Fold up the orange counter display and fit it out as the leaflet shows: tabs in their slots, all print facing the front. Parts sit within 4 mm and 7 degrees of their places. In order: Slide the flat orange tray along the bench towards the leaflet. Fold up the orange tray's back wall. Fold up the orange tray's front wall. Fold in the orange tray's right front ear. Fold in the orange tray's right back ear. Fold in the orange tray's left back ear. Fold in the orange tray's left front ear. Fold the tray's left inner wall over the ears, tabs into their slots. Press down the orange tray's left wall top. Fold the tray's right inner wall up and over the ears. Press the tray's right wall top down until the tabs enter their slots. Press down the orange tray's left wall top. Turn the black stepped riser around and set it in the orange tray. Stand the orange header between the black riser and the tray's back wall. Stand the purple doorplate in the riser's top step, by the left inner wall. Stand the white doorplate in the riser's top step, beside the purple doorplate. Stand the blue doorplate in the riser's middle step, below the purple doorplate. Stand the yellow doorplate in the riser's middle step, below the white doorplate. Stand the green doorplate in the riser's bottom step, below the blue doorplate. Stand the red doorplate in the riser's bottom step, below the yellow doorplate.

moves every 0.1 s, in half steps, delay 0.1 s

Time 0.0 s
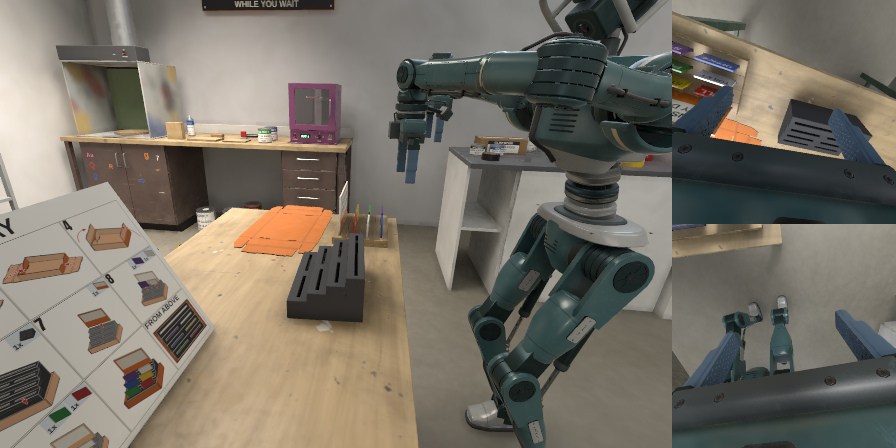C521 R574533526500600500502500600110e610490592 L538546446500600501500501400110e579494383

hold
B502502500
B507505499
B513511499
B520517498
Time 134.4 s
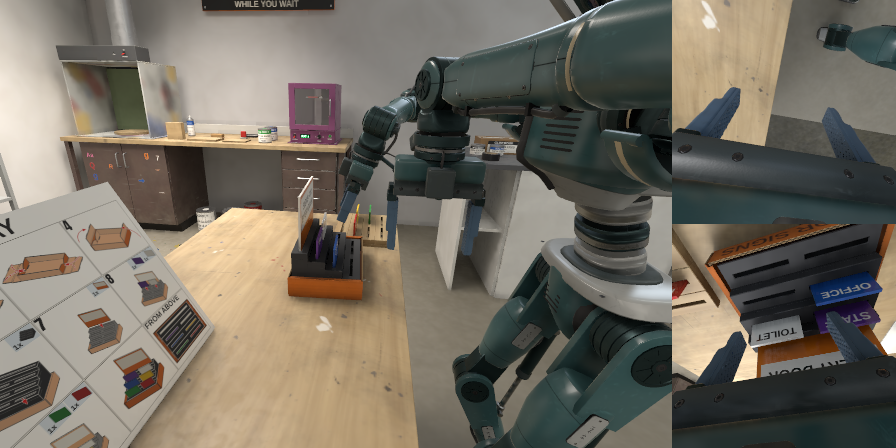C521 R503568446465594503491500400093e561507513 L531553361500600500599500485094e554495290

R532514627e590500586
R530514626500502500500e593504574
R530516626500502500500e596504564
R528522625e596502555
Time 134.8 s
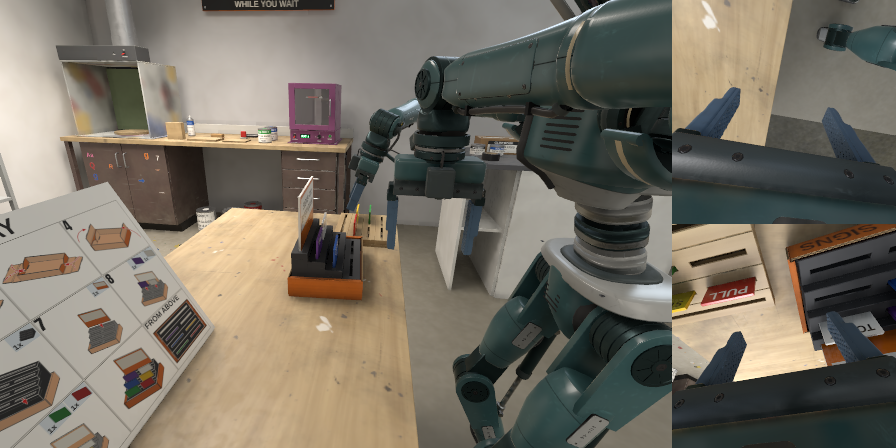C521 R510571473465594503489500401093e580507529 L531553361500600500599500485094e554495290

R523528622500504500500e590502544
R517538621500504500500
R512544617
R509538596500502500500
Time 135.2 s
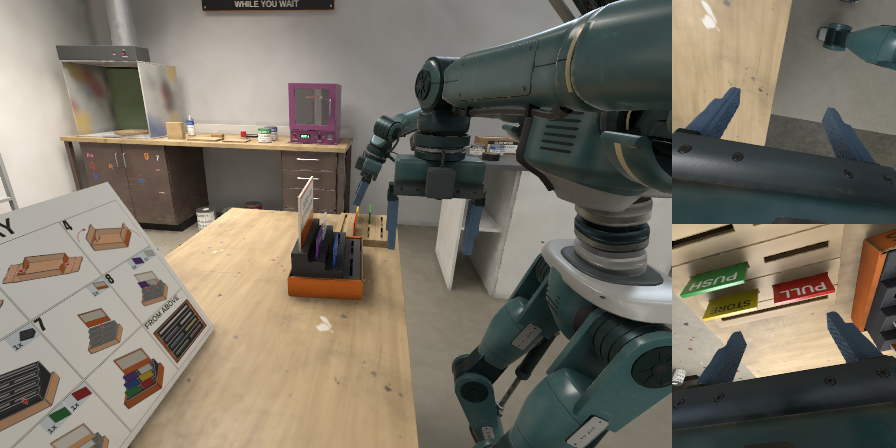C521 R515579502466594504487500401093e597508537 L531553361500600500599500485094e554495290

R506526565500502500500
R504514533
hold
hold
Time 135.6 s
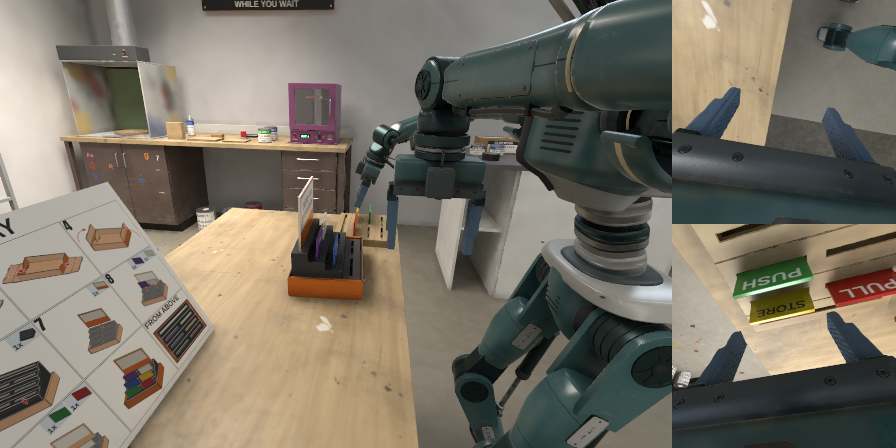C521 R516582511466594504487500401093e601509538 L531553361500600500599500485094e554495290

hold
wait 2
R499500497
hold
hold
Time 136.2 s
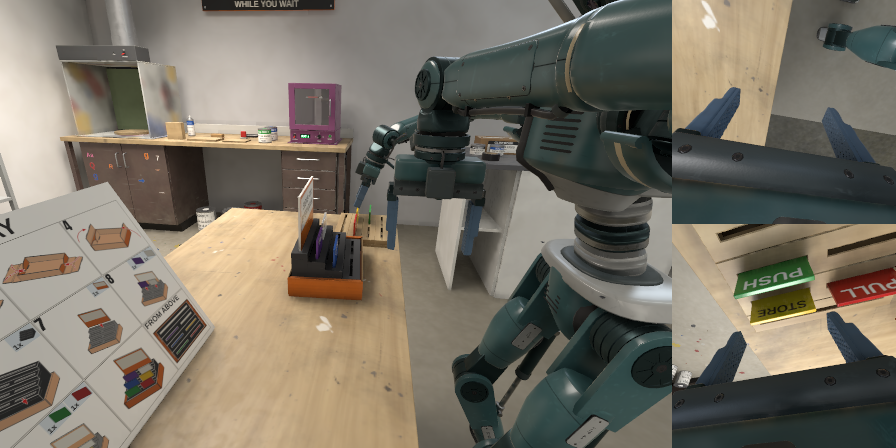C521 R515582511466594504487500401093e601509538 L531553361500600500599500485094e554495290

hold
R500510500
R499522502
R499534502
R499538502
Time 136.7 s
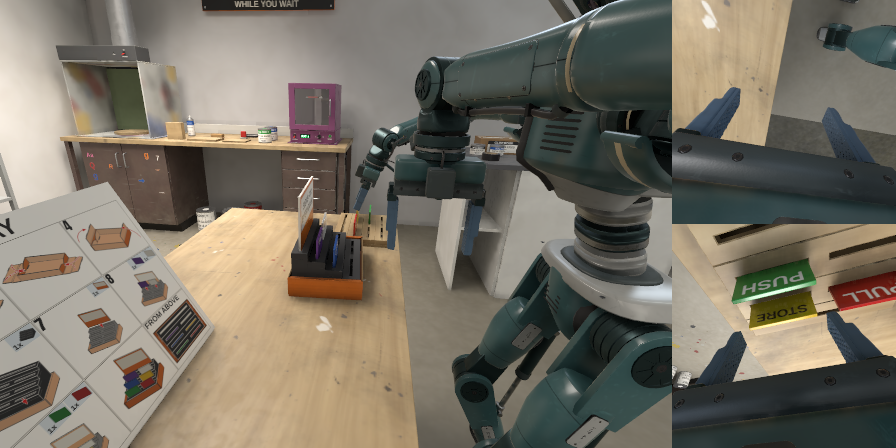C521 R515586511466594504487500401093e600510537 L531553361500600500599500485094e554495290

R500534500
R500526500500500500479
R500514500
hold
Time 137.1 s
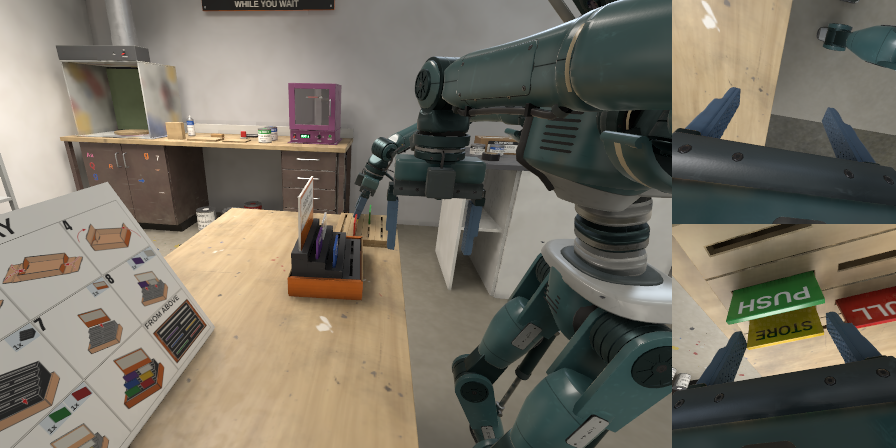C521 R515592511466594504487500401082e599512537 L531553361500600500599500485094e554495290

hold
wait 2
R500496500
R500488500500500500490
R500474500
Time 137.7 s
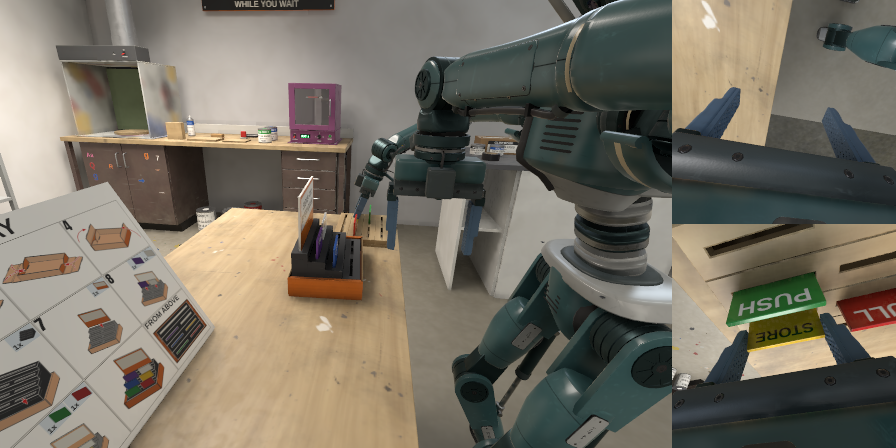C521 R515592511466594504487500401079e599512537 L531553361500600500599500485094e554495290

R503454499
R506438496e515478505
R508424484500498500500e515474505
R506422465
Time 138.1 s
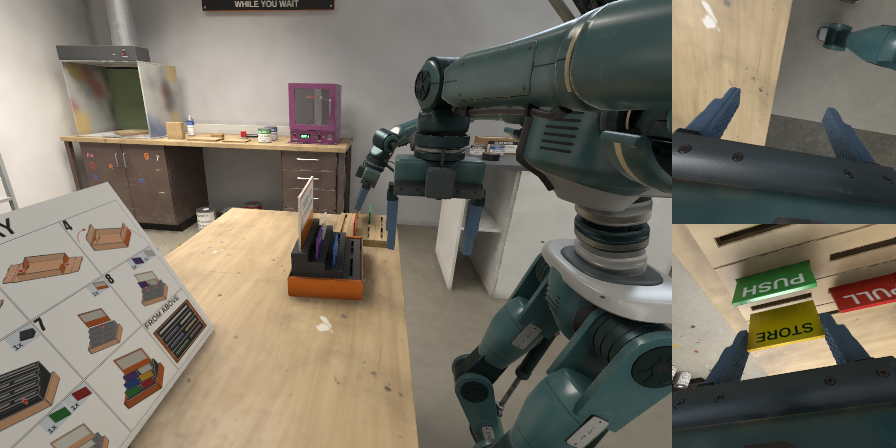C521 R516581510466594504487500401079e602508538 L531553361500600500599500485094e554495290

R494446435500498500500
R477476405
R467492389501496498500
R466496386e408498465
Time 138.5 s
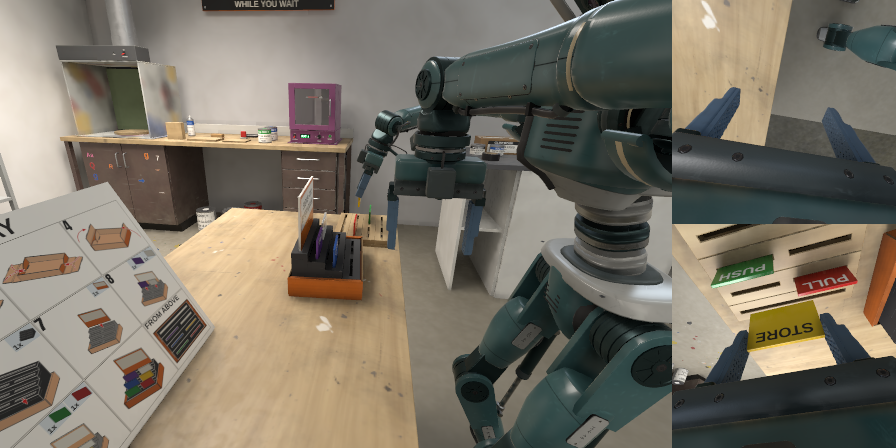C521 R514571495466594504488500401079e591507535 L531553361500600500599500485094e554495290

R469496385500498500500e408496456
R469494385499498502500e410500448
R466494386500496500500e410500439
R468496387e413500431
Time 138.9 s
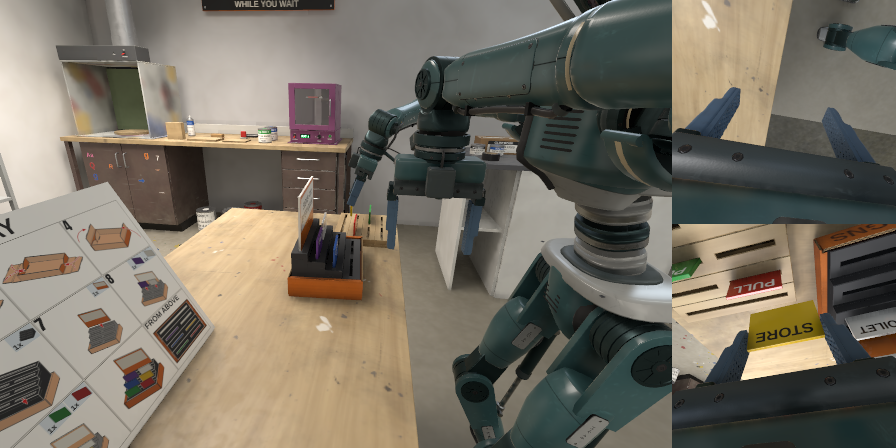C521 R507570470466594503490500400079e572507524 L531553361500600500599500485094e554495290

R470494388500498500500e419498425
R472498393499498502500
R479512423
R489526459
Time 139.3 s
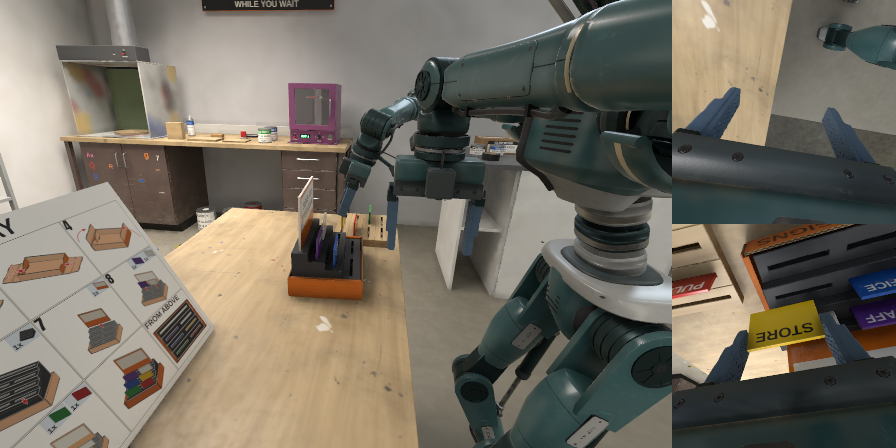C521 R501570447466594503492500400079e557507509 L531553361500600500599500485094e554495290

R496532485
R498528495
R500518500500498500500
hold
